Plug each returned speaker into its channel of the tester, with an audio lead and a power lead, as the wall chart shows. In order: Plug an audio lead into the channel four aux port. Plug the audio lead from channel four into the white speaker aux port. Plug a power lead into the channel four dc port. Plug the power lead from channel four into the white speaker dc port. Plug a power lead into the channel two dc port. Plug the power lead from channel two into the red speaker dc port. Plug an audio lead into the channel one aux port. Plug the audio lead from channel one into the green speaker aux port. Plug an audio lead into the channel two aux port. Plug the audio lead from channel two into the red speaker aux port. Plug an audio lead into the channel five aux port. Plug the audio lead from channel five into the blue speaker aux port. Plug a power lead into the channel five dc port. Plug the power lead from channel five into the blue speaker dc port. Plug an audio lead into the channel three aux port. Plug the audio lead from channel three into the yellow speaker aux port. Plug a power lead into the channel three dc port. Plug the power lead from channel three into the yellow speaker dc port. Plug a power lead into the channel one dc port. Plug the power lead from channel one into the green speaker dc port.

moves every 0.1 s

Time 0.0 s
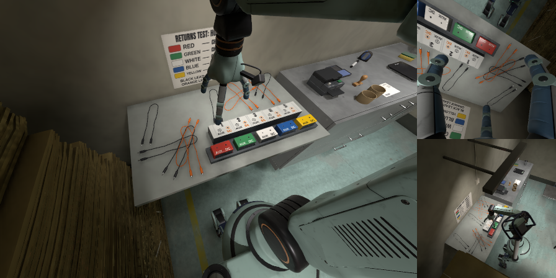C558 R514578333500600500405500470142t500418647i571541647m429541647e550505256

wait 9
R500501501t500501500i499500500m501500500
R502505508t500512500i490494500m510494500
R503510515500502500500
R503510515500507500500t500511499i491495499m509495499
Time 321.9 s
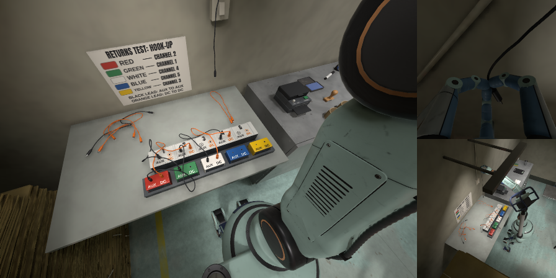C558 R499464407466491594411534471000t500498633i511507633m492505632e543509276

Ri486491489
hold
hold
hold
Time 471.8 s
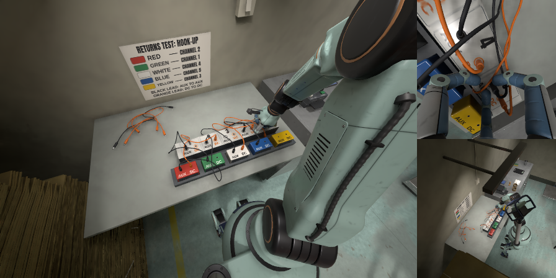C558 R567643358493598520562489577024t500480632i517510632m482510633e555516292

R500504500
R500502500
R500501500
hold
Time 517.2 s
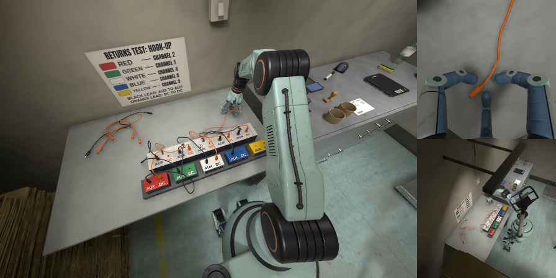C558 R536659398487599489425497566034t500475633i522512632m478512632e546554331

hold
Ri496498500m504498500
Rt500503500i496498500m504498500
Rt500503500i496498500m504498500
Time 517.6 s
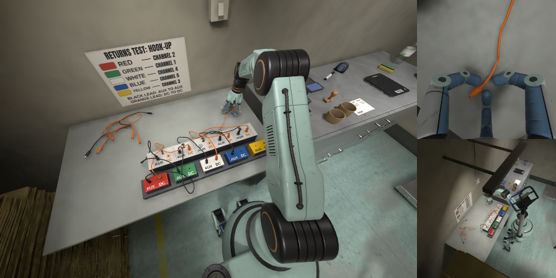C558 R536659398487599489425497566024t500481633i518510632m482510632e546554331

Rt500503500i496498500m504498500
Rt500504500i496498500m504498500
Rt500504500i496498500m504498500
Rt500504500i496497500m504497500
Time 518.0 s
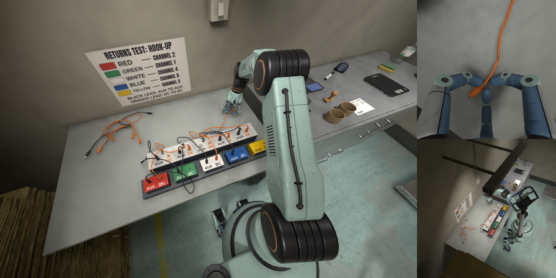C558 R536659398487599489425497566014t500485633i513508633m487508632e546554331

Rt500504500i496497500m504497500
Rt500505500i496497500m504497500
Rt500500499i496497500m504497500
Ri495497500m501500500
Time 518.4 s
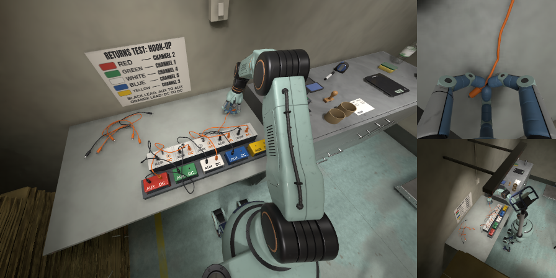C558 R536659398487599489425497566006t500489633i510505634m491506633e546554331

Rt500499499i494497499m500500499
Ri495497499
Ri495497499
Ri495497499
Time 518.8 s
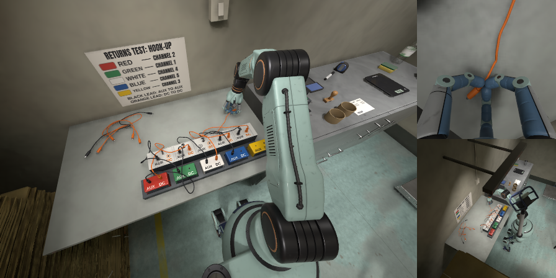C558 R536659398487599489425497566003t500488632i504502633m490505632e546554331

Rt500506497i492496493m508496495
Rt500512492i485492485m516491487
Rt500517487i480489477m521488480
Rm520489482
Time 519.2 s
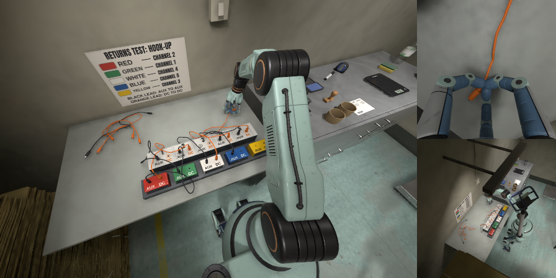C558 R536659398487599489425497566000t500489632i503502633m492504631e546554331

Rt500514490i481489481m518490484
Ri482489481
Ri481489481
Rt500514490i481488480m518489483
Rt500515489m519489482
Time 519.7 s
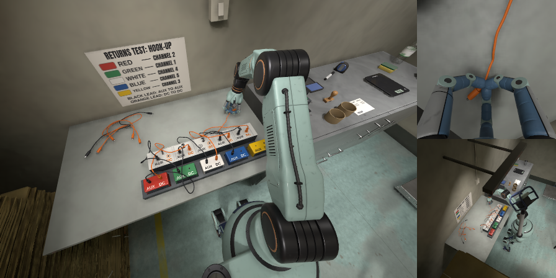C558 R536659398487599489425497566000t500490632i503502633m493504632e546554331

Ri480488479
hold
hold
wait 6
R500498500
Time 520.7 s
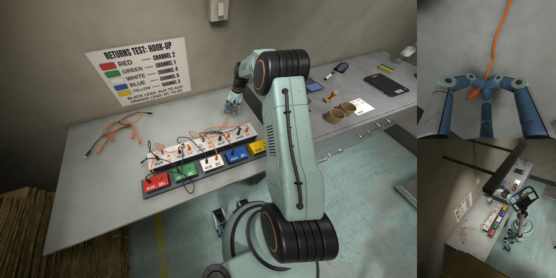C558 R536659398487599489425497566000t500490632i503502633m493504632e546554331

R500494500
R500490500
R500488500
R500486501
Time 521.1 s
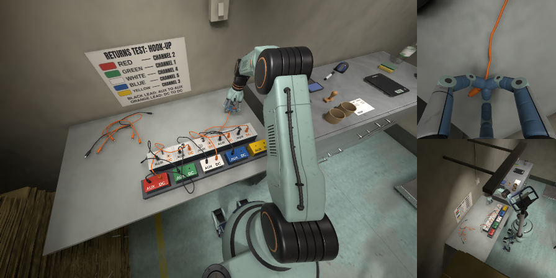C558 R536655398487599489425497566000t500490632i503503633m493504632e546552330

R500485501
R500484500
R500484500
R500491500t500515488m520489481
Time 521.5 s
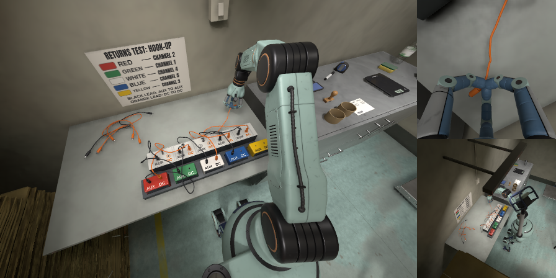C558 R536648399487599489425497566000t500490632i503503633m493504632e546549328

R500497500i479487478
Rt500516488i479487477m520488480
hold
hold
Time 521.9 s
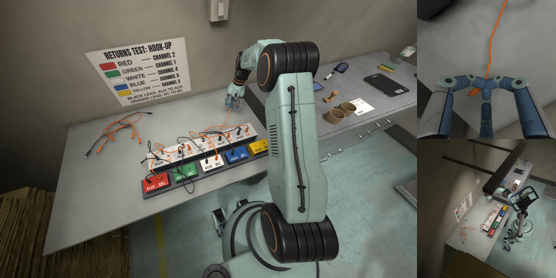C558 R536648398487599489425497566000t500491632i503503633m493504633e546548328

hold
R500490500t500518485i476485473m523487476
R500478500t500520483i475484469m525486472
R500469500i474484469
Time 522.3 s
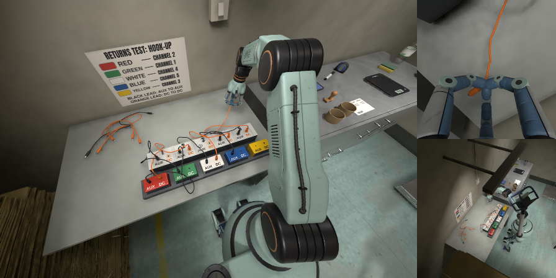C558 R536643398487599489425497566000t500491632i503503633m493504633e546546326

R500465500
R500459500i474484468m525485471
R500455500
R500453500
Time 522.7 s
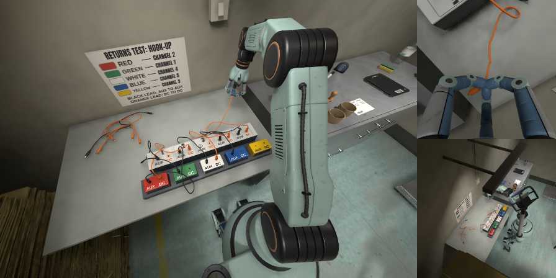C558 R536624398487599490425497566000t500491632i503503633m493504633e546540322

R500453501
R501458500
R501463500
R500468500
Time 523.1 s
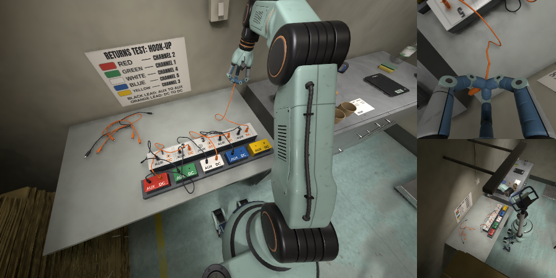C558 R536606398487599489425497566000t500491632i503503633m493504633e547537319

R500475500t500518485i475485472m524487475
R500486500t500515488i479487478m520488480
Rt500512491i483489483m516491485
Rt500510493i485490487m514492489
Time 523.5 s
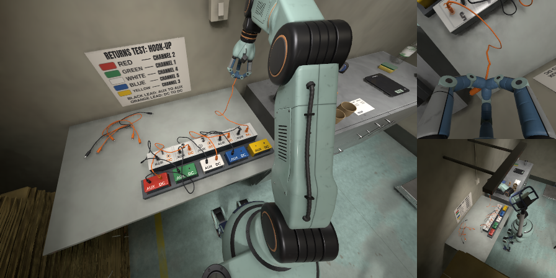C558 R536601398487599489425497566000t500491633i503503634m493504633e547536319

hold
Rm514492488
Ri485490486 B499501500
B495505500
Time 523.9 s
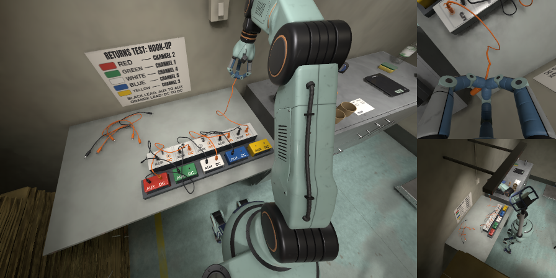C558 R536601398487598489425497566000t500491633i503503634m493504633e547536319

B486512500
B477520500
B469526500
B465530500
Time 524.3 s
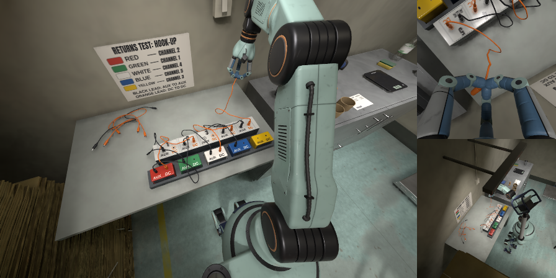C558 R536601398487598489425497566000t500491633i503503634m493504633e547536319

B465530500
R500500501 B467528500
B473523500
B481517500
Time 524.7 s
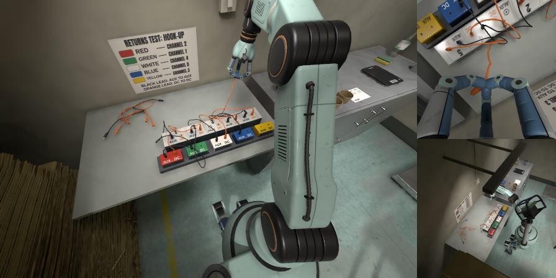C557 R536600399487599489425497566000t500491633i503503634m493504633e548536321

B491508500
hold
hold
hold
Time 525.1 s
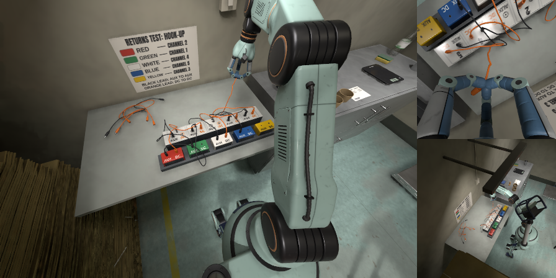C558 R536601398487598489425497566000t500491633i503503634m493504633e546537318

hold
hold
hold
hold
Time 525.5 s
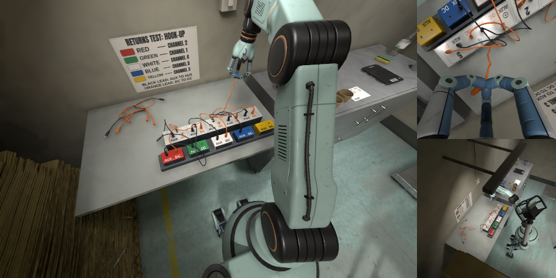C558 R536601399487599489425497566000t500491633i503503634m493504633e547537319

hold
hold
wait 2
R503500494499501502500
R505500487499502505500
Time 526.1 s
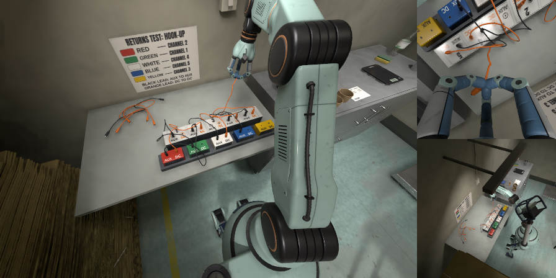C558 R536601397486598489425497566000t500491633i503503634m493504633e547536318

R507499484499504509500
R508500483498505511500
R509500482498507514500t500512491i483489484m515491486
R510500480498509515500
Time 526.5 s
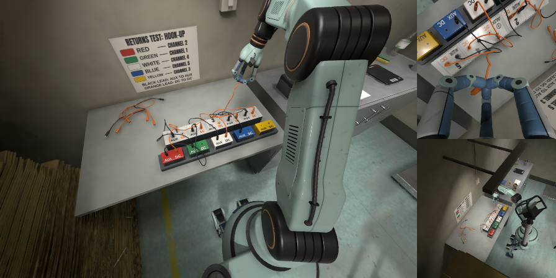C558 R538601391472595488430488571000t500491633i503503634m493504633e552529312

R510500479498510515500t500514489i481488481m518490483
R510501478498511515500t500515488i480487479m519489481
R510501479498511515500
R509501480498512514500t500516487i479487477m520489480
